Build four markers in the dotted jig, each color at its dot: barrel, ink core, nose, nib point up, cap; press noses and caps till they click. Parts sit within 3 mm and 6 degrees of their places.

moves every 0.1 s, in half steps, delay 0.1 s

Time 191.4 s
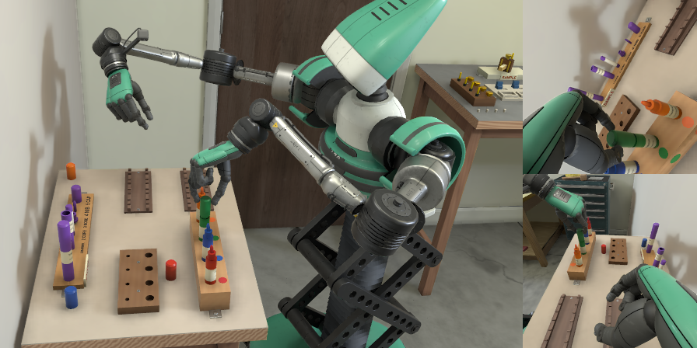C530 R438661581557582497495500400021t515522624i515572626m507543574r490540566l478539560e478648646 L482669511496595469600503496013t514473624i516434625m506455563r489457556l478458551e567646467

L498482496519502494500t500502500i499498500m500502507r500502506l501502505
L500490498511500495500i499498500m500502507r500501504l501502504
Lm500500506r501503504l501501506
L500498500m500500502r501502504
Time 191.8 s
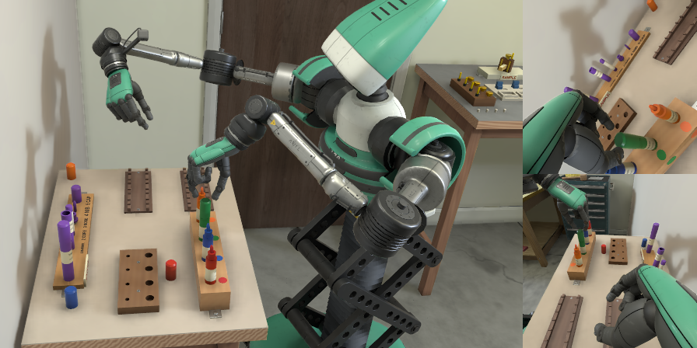C530 R438661580557582497495500400021t515522624i515572626m507543574r490540566l478539560e478648646 L482666511499598479600500495015t514475624i515432625m507457569r490458560l478460555e567646466

Lt501498500i500502500m500499504r500501506l500501504
Lt501496500i500504500
hold
Lt500497500i500504500
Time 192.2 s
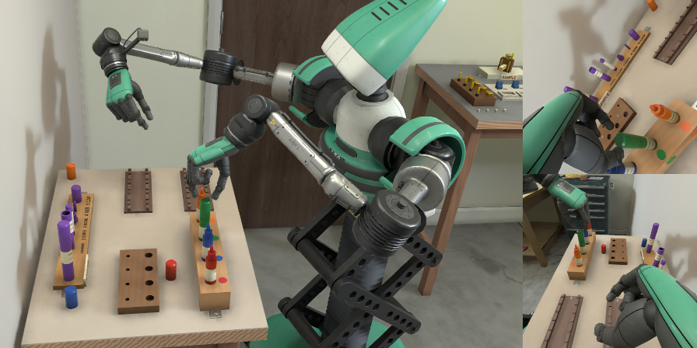C530 R438661581557582497495500400021t515522624i515572626m507543574r490540566l478539560e478648646 L482666511499598479600500495014t515473624i515433625m507457573r490460566l478461559e567646466

Lt500497500i500504500
Li500504500
Lt500497500i500504500
Lt500497500i501504500
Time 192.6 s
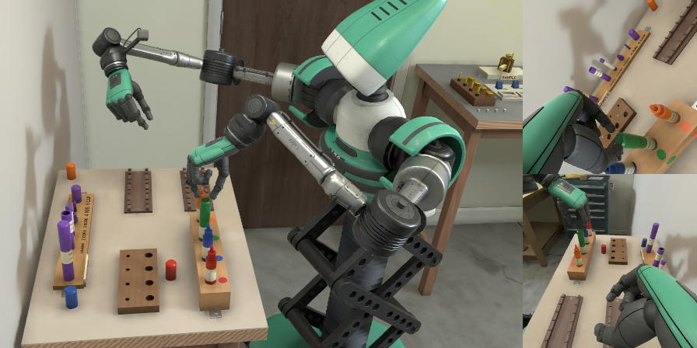C530 R438661581557582497495500400021t515522624i515572626m507543574r490540566l478539560e478648646 L482666511499598479600500495007t515469624i515438625m507456574r490460566l478461559e567646466

Li501504500
Lt500497500i501504500
Lt500497500i500504500
Lt500497500i500504500
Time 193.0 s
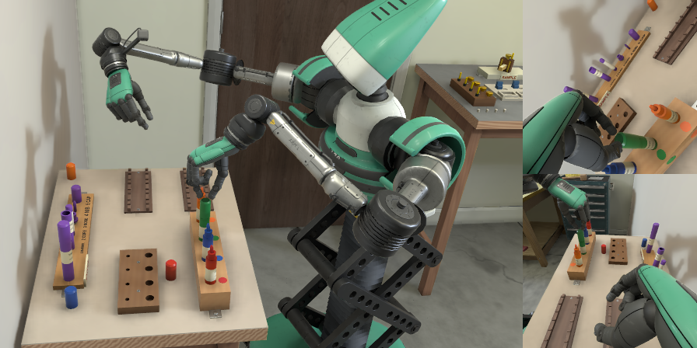C530 R438661580557582497495500400021t515522624i515572626m507543574r490540566l478539560e478648646 L482666511499598479600500495002t515466624i516443625m507456574r490460566l478461559e567646466

Lt500497500i500505500
Lt500497501i501505500
Lt500497501
Lt499496500
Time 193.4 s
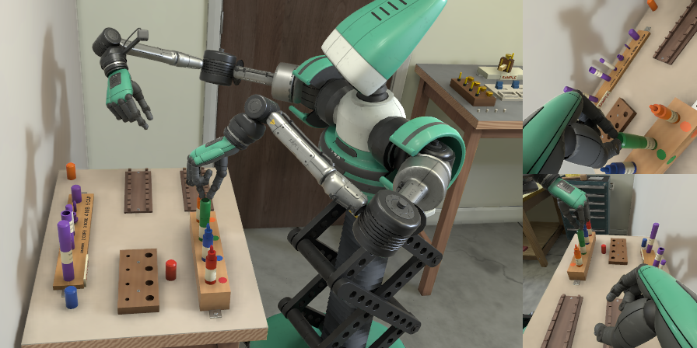C530 R438661580557582497495500400021t515522624i515572626m507543574r490540566l478539560e478648646 L482666511499598479600500495000t515463625i517448626m507456574r490460566l478461559e567646466

L500502500t500495500
L500510500t500494498i500506498m500500499r500500499e504498498
L502518500t501490496i501510496m500500497r500500497l501499498
L502524500t500495498i501507498l501499497
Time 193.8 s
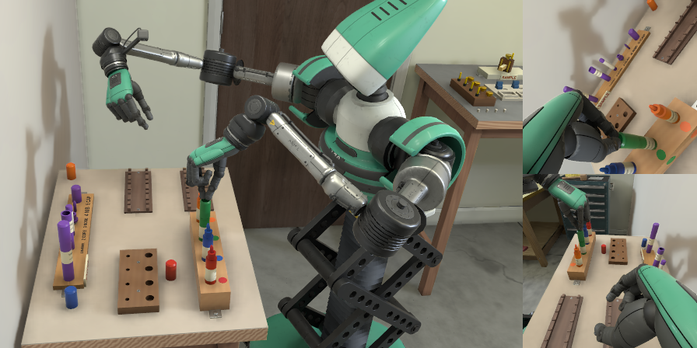C530 R438661581557582497495500400021t515522624i515572626m507543574r490540566l478539560e478649646 L482667511499598479600500495000t515461625i517448626m507456574r490460566l478461559e567646466

L502534500t501491497i502510497m500500497r500500497
L500534498m500500497r500500497l500500498
Lm500500497l500499498
Lm500500497r500499498
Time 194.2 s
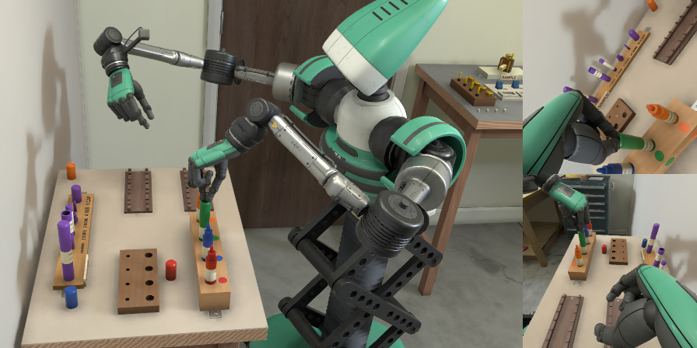C530 R439661581556582497495500400021t515522624i515572626m507543574r490540566l478539560e478648646 L482668512497598479600502495000t513462625i517448626m507456570r490460563l479460556e568647466

hold
hold
hold
hold
L500514496
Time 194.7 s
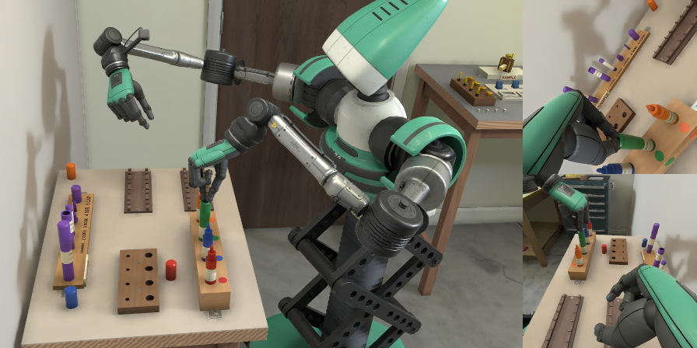C530 R439661581556582497495500400021t515522624i515572626m507543574r490540566l478539560e478649646 L482668512497598479600502496000t513462625i517449625m507456567r490459561l478459555e568647466

L500496496
L498482496
L496472496502500502500t502490497r500499499
L484470486505494506500t502497499i499499500m500500502r500500501l501501501
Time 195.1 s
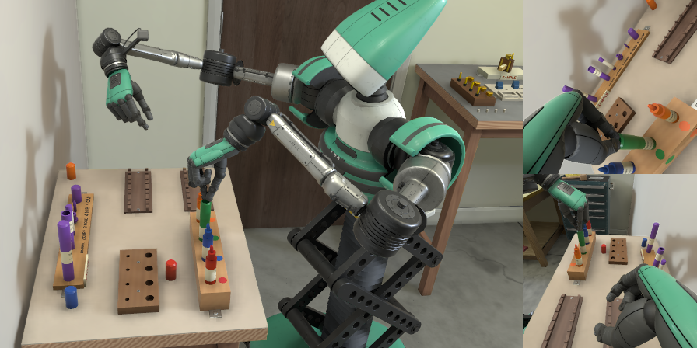C530 R438661580557582497495500400021t515522624i515572626m507543574r490540566l478539560e478649646 L482667511499598479600500495000t514462625i518452625m507456567r490459561l478459555e567646466

L467480471507488507500t502508500i498486502m500500505r500500502l500500502
L445492454511482509500t501515500i497475502m500500506r500499503l500500502
L427502444513480513500t501515500i497474502m500500505r500499503l500500502e490506505
L418508433516476514500i499486498r500500502l500500502e490510505
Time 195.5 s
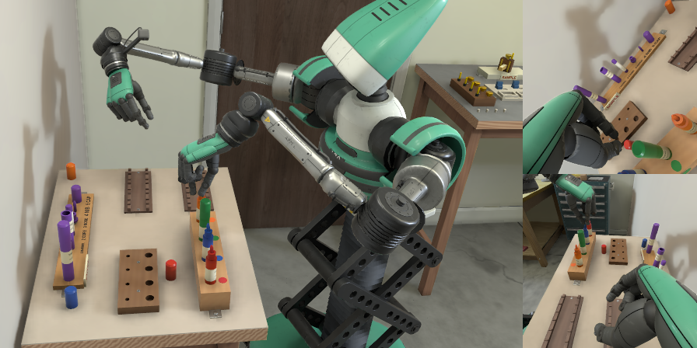C530 R438661581557582497495500400021t515522624i515572626m507543574r490540566l478539560e478649646 L474663504496599485600505505010t515471625i515437628m507457572r490458563l478460557e565646467

L414512431516474516500e483514510
L412520429518474516500r500501501l500500501e477518515
L412524429518474518500r500501501
L414528429516474518500
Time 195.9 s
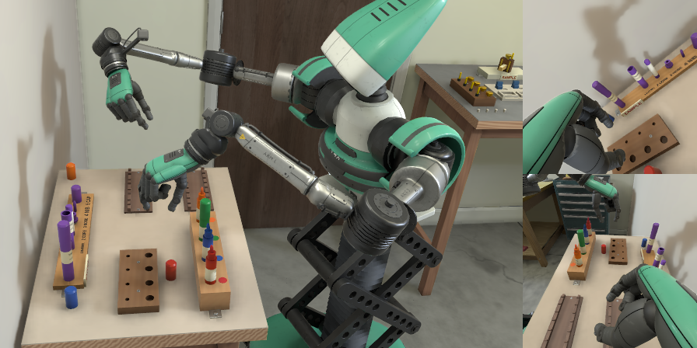C530 R438661581557582497495500400021t515522624i515572626m507543574r490540566l478539560e478648646 L456666490487599496596513523021t515478625i515428625m507457574r490459565l478460558e561649470

L414534431516472518500r500501501l501501501
L414540433516472518500
L416548435516472516500
L423556438516474518500
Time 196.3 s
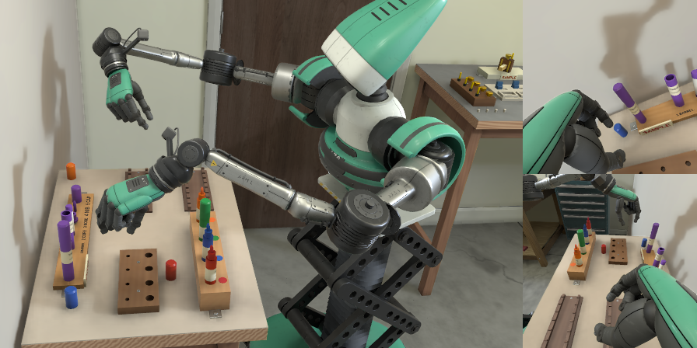C530 R438661580557582497495500400021t515522624i515572626m507543574r490540566l478539560e478648646 L440671478477597503589519540021t515478625i515428625m507457574r490460566l479461559e555652475

L429564441516474518500
L445568454514476517500
L460568468511478513500
L478558482509482511500
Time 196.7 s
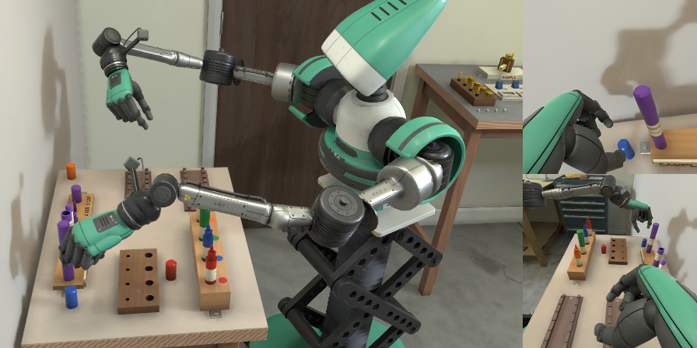C530 R438661580557582497495500400021t515522624i515572626m507543574r490540566l478539560e478648646 L426684467466594509579523557021t515478625i515428625m507456574r490460566l479461559e546657484

L489544493507488509500e495516507
L496524498
hold
L500500500
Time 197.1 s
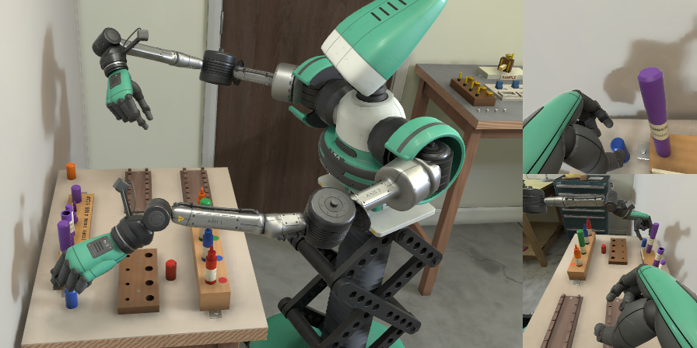C530 R438661580557582497495500400021t515522624i515572626m507543574r490540566l478539560e478649646 L423693464460591510572524565021t515478625i515428625m507456574r490460566l479461559e544660487

hold
L502502500
L500514500
L500526500t500496500i500502500
L500528502t500496499
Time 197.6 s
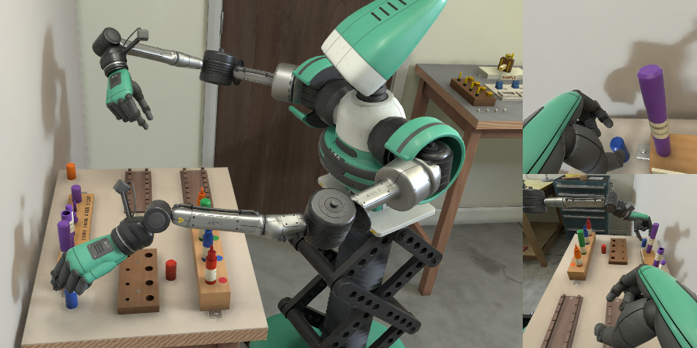C530 R438661581557582497495500400021t515522624i515572626m507543574r490540566l478539560e478649646 L423694464460591510572524565021t515478625i515428625m507456574r490460566l479461559e544661487

L500520502t501492498i501506499m500500498r500499498l500500499
L500510500t500498500i500503500m499500500r500499500l500500501
Lt500498500i500503500l500501500
Lt499502501i499499501m500500501r500500501l500500501
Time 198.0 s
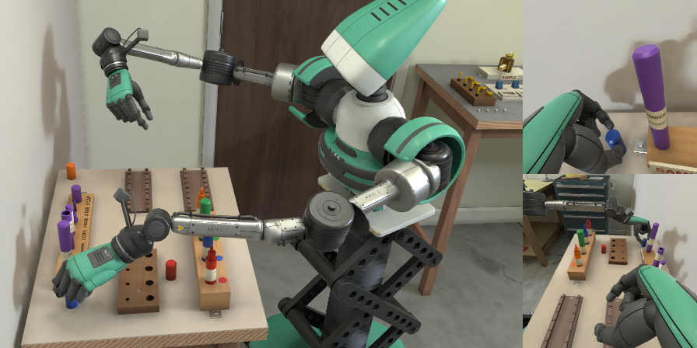C530 R438661580557582497495500400021t515522624i515572626m507543574r490540566l478539560e478649646 L422699464460591510572524565013t516472623i516432625m506457573r490459565l479461559e544663488

Lt500498500i500502500
Lt500493499i500507499m500500498r500500498l500499498
Lt500496500i500505500m500500501r500501500l501500500
Lt500499500i500502500m500500501
Lt500498499i500503499m500500501r500500501
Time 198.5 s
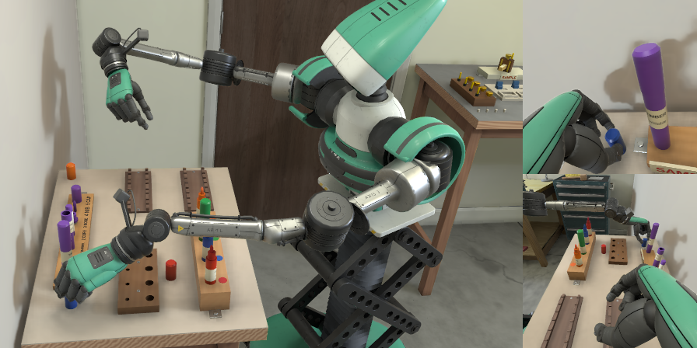C530 R438661580557582497495500400021t515522624i515572626m507543574r490540566l478539560e478649646 L422699464460591510572524565010t515470624i515435626m506457573r490460565l479461559e544663488

Lt500493498i501507498m500500498r500499498l500500498
Lt501490497i502510497m500500497r500500497
L502496500m500500497r500500497l500500497
L502490500t501490497i501510497m500500497r500500497l501500497
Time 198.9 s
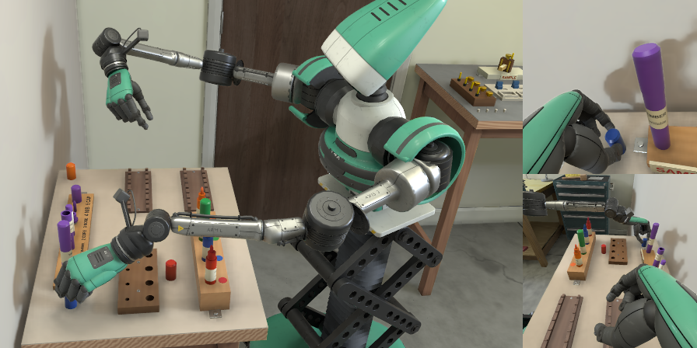C530 R438661580557582497495500400021t515522624i515572626m507543574r490540566l478539560e478649646 L423699464460591510572524565008t515470624i516436625m506457571r490460563l479461557e544663488

L500478500m500500497r500500497
L500468502t501490498m500500497r500500497l501499498
L504454504m500500497r500500497l500500498
L511442505500504500500
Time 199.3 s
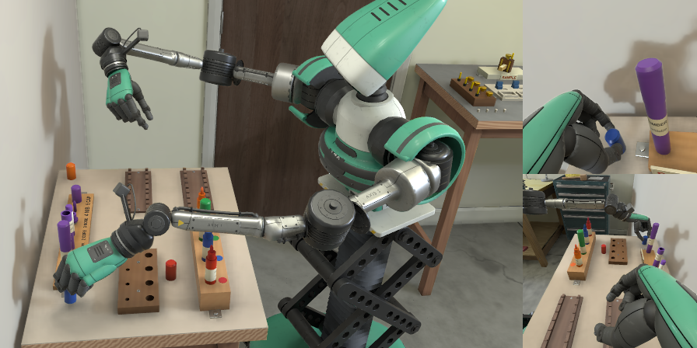C530 R438661580557582497495500400021t515522624i515572626m507543574r490540566l478539560e478649646 L423694464460591510572524565008t515470624i515437625m507457568r491460560l480460555e544661487

L525430509500506500500m500500497r499499497l500500498
L542426518500508500500
L563426525502510500500m500500497e556482438
L576430532502510498500m500499498r500499499l500499499
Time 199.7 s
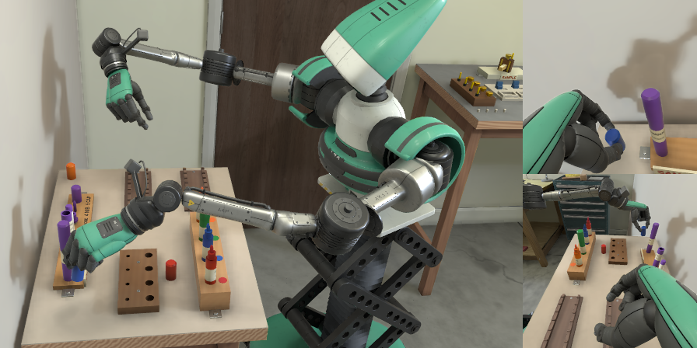C530 R438661580557582497495500400021t515522624i515572626m507543574r490540566l478539560e478649646 L430679468460591512575525562008t515469624i515437625m507457565r490459557l479460552e552657477

L587438537502510498500
L591446540502512498500
L595454540502512498500m500499499r500499499l500499499
L597462542500512498500
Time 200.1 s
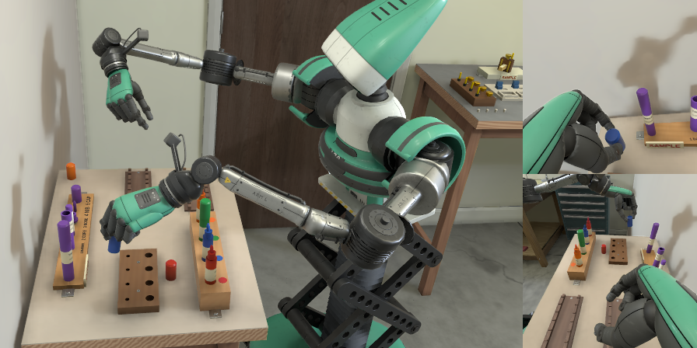C530 R438661581557582497495500400021t515522624i515572626m507543574r490540566l478539560e478648646 L446668475461591515579524557008t515469624i515437625m507456563r490459557l479459552e563656469

L597468544502510500500e572492464
L599472543502510500500e573490468
L601474543502510498500e573490472
L599480543502512498500e572494478
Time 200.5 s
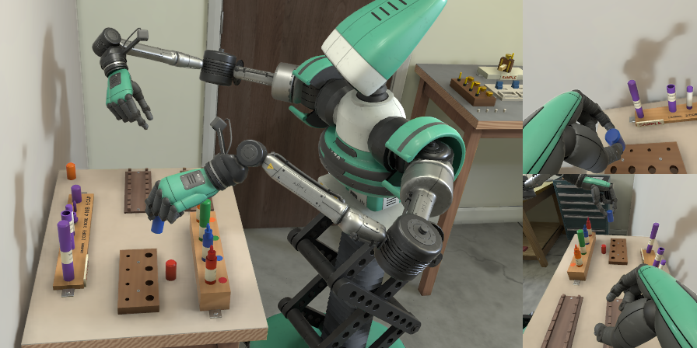C530 R438661580557582497495500400021t515522624i515572626m507543574r490540566l478539560e478648646 L465662484462591517582525552009t515469624i515437625m507455562r490458556l478459551e578655462

L589488541502510498500e567494483
L576496534502508498500
L557506524500508498500
L538510516
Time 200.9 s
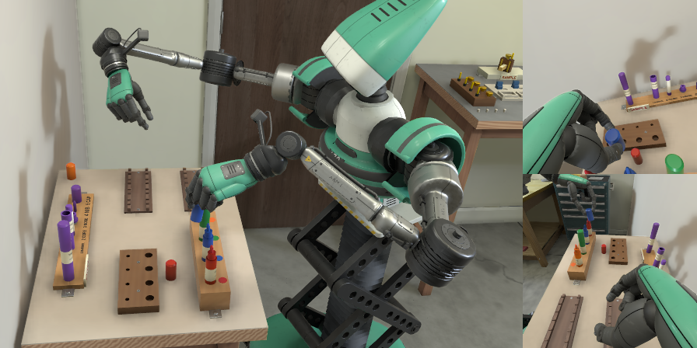C530 R438661581557582497495500400021t515522624i515572626m507543574r490540566l478539560e478649646 L483660491463591519585524547009t515469624i515437625m507455562r490458556l478459551e591654458

L521512510
hold
hold
L498500500
